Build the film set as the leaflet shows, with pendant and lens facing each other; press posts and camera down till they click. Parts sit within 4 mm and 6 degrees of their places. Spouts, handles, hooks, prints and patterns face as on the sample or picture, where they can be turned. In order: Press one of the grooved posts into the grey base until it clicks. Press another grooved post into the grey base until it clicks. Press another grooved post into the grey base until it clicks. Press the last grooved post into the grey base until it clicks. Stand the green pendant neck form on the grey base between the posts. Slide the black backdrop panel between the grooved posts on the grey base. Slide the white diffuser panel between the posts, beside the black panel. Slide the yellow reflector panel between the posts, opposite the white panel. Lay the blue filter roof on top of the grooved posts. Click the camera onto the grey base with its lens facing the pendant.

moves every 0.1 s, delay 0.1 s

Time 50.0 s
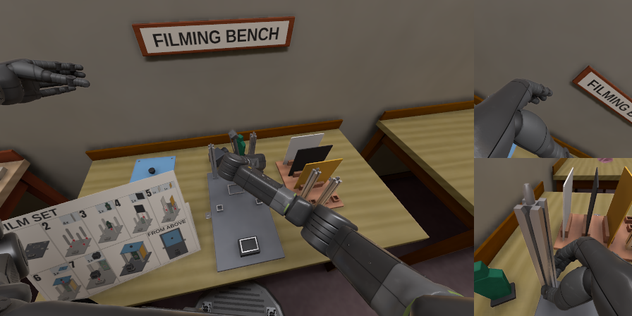C550 R515651376488577563599504514016t515529624i524559626m507560625r490542556l478542551e553612289 L412551353577534554560488421096t515512623i521394624m504394625r487393622l472396602e384600268 E504549

hold
hold
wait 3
R502498498
hold
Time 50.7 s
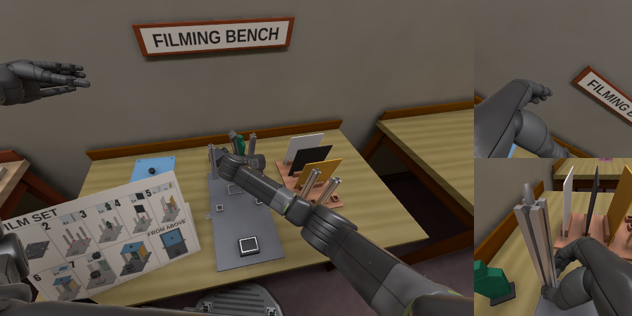C550 R515651376488577563599504515016t515529624i524559626m507560625r490542556l478542551e553612289 L412551353577534554560488421096t515512623i521394624m504394625r487393622l472396602e384601268 E504549

hold
hold
R501500499
R501502497501500498500
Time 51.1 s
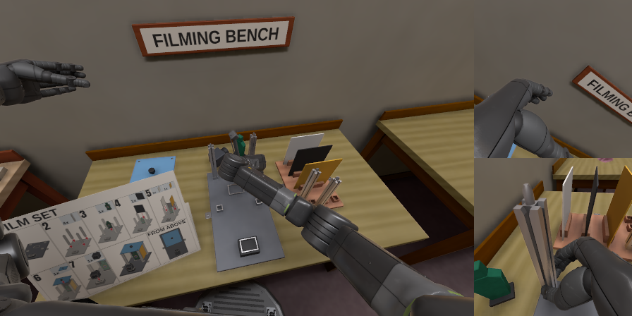C550 R515651376488577563599504515016t515529624i524559626m507560625r490542556l478542551e553612289 L412551353577534554560488421096t515512623i521394624m504394625r487393622l472396602e384601268 E504549

R500504496
R500504497501499498500e500499501
R501503499e501497503
R502503500e500498502
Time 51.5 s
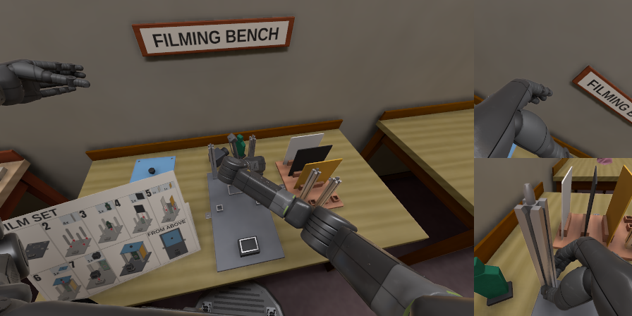C550 R515653375489577564599501516016t515529624i524559626m507560625r490542556l478542551e553612289 L412551353577534554560488421096t515512623i521394624m504394625r487393622l472396602e384601268 E504549

R501504499e499500501
R501503498e499499502
R501502499e500498502
R501503499e499498502
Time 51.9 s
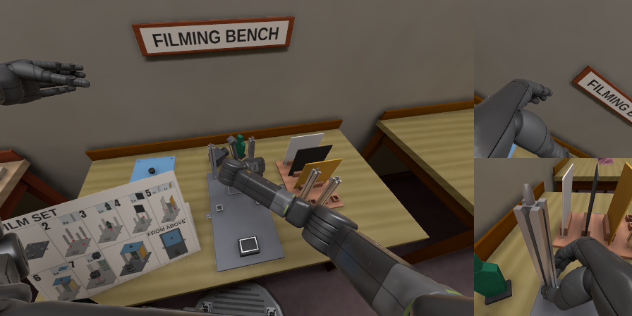C550 R515655375490577564599501515016t515529624i524559626m507560625r490542556l478542551e554611289 L412551353577534554560488421096t515512623i521394624m504394625r487393622l472396602e384601268 E504549

R501503499
hold
R501499499
hold
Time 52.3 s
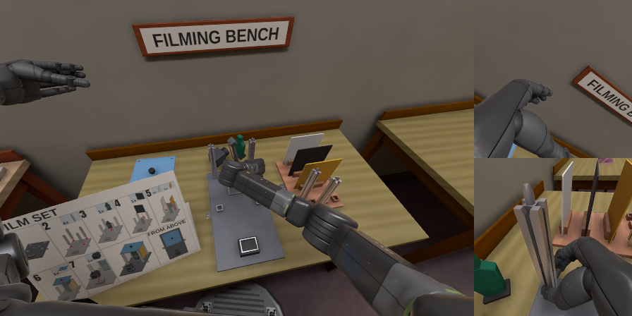C550 R515656375489577563599501516016t515529624i524559626m507560625r490542556l478542551e554611289 L412551353577534554560488421096t515512623i521394624m504394625r487393622l472396602e384601268 E504549

hold
R501499499t502519494i498490496m499491496l500500501
R501502499t503529489i497485494m499486493r500501501
R501504499t504532487i497483493m499485492r500501500
R500506499t504533486i497482493
R501508499l500500499e498498503
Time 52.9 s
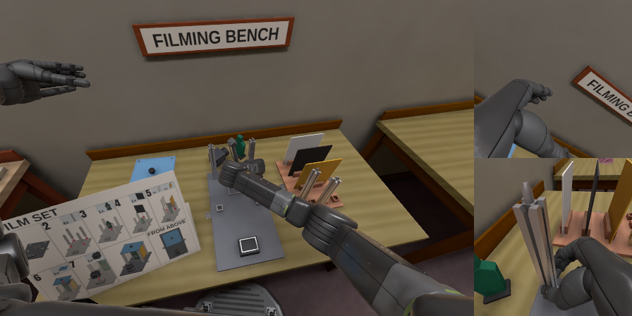C549 R515656375489576564599501516015t516530624i524559626m507559625r490543557l478542552e553611290 L412551353577534554560488421096t515512623i521394624m504394625r487393622l472396602e384601269 E504549

R501510498t502532487m498485493e499496504
R502512499e499497503
R501514499e497498502
R502516498e497499502
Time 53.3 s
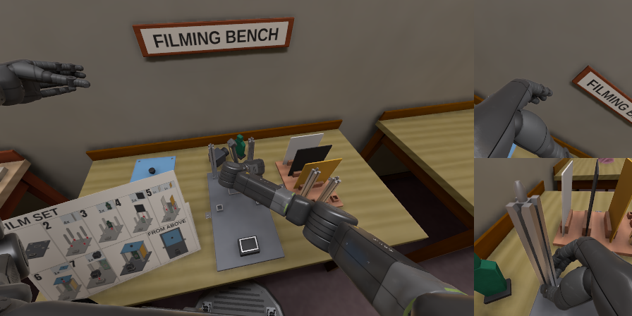C549 R515657376489575565599501516014t517530624i526559626m506559624r490543556l478542551e554610292 L412551353577534554560488421096t515512623i521394624m504394625r487393622l472396602e384601269 E504549

R501500501499500500500e499501499
R501499500e498502498
hold
Rt504532486
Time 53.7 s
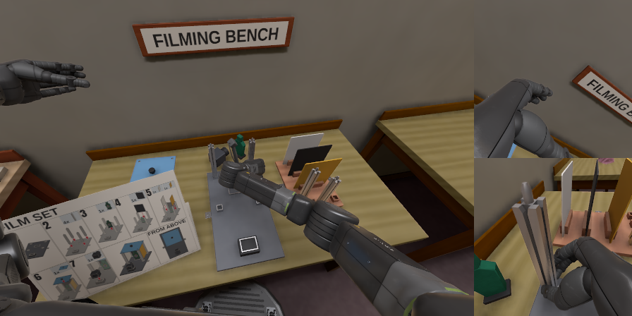C549 R515657375490576565599500515014t515530624i525559626m505559625r490543556l478542551e554610291 L412551353577534554560488421096t515512623i521394624m504394625r487393622l472396602e384601269 E504549

hold
hold
R501499499498500501500
R501498499
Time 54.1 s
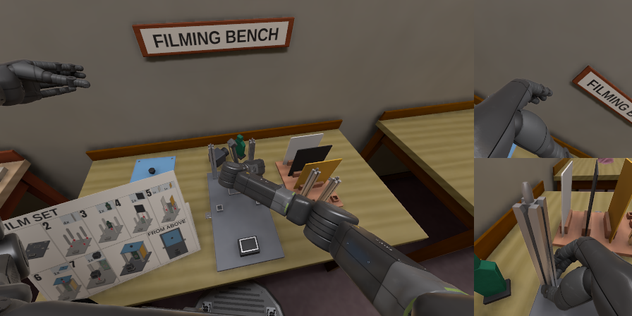C549 R515657375490576565599500515014t516530624i525559626m505559625r490543556l478542551e554610291 L412551353577534554560488421096t515512623i521394624m504394625r487393622l472396602e384601269 E504549

R501498499
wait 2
Rt502517495i497491497m500492497
R500499499t500501500i500500501m500499500
Rt500499500i500501500m500501500
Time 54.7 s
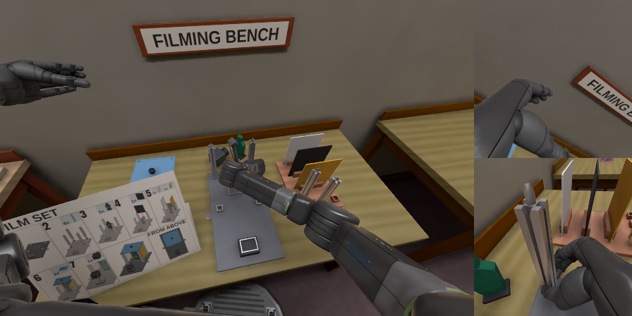C550 R515657375489577563599501515016t515529624i524560626m505560625r490543556l478542551e554610291 L412551353577534554560488421096t515512623i521394624m504394625r487393622l472396602e384601268 E504549

R500500499500500500500t500499500i501501500m500502500
Rt500499499i500502499m500502499
R501498498t500498499i500503499m500502499
R502491493t500492500i499512499m500509500r500498503l501499503
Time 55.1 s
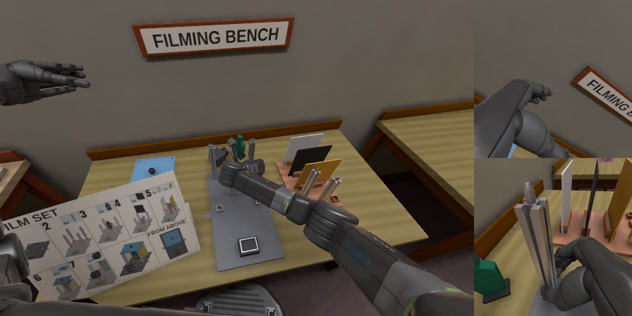C550 R515657375489577563599501515020t515527624i525562626m505563625r490543556l478542551e554610291 L412551353577534554560488421096t515512623i521394624m504394625r487393622l472396602e384601268 E504549

R504484487t500488500i499516499m501513500r500497504
R509483479m501513501r500498507l501498506
R516485472t500495500i499507500m501508500l500499504
R524489464500499500500i500501500r500500504
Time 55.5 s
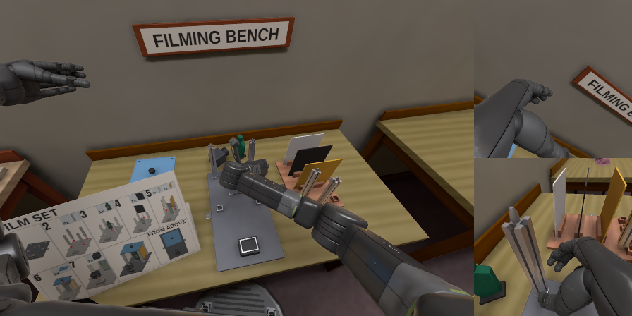C550 R517651369489577563599501515045t515517624i524577625m506575625r490540561l479540555e559611290 L412551353577534554560488421096t515512623i521394624m504394625r487393622l472396602e384601268 E504549

R530492458l500500502
R533495456i500499500r500500502e539516470
R535496456500499500500r500500502l500500502e534520460
R537497457e530523450
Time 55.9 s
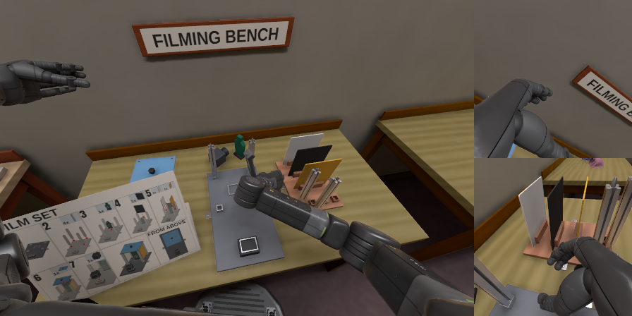C549 R531648349488577563599502517046t515516624i524577625m506577625r490540565l478540558e578619276 L412551353577534554560488421096t515512623i521394624m504394625r487393622l472396602e384601268 E504549

R538498458500499499500l501500501e528520446
R539499460500498499500e533509452
R541499461e541497459
R543499464501498500500l500499501e546487463
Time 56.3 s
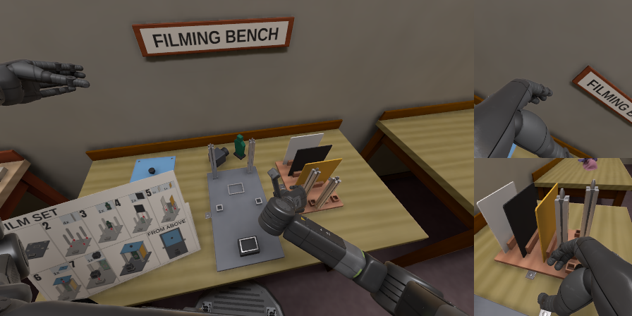C549 R547647333487577563598501519046t515516624i524577625m506577625r490540566l479540559e593623256 L412551353577534554560488421096t515512623i521394624m504394625r487393622l472396602e384601269 E504549

R544499466500498500500e547480464
R547499471500497500500e549472465
R549498478500496500500e549463468
R550497492500495499500e546457476
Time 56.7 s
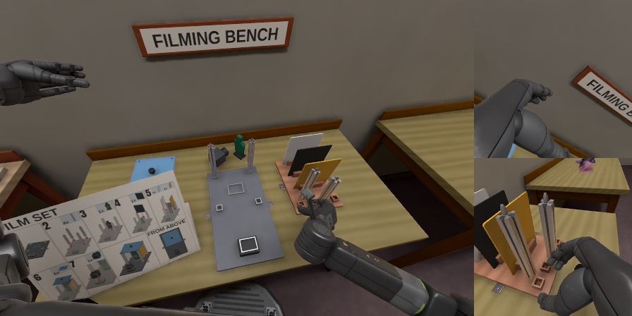C549 R565647320484577562597501524046t515516624i524577625m506577625r490540566l479539560e613611241 L411551353577534554560488421096t515512623i521394624m504394625r487393622l472396602e383601269 E504549

R548496505500495499500e538457485
R534500514500496500500e522471494
R519503515e509487500
R507502510500499500500
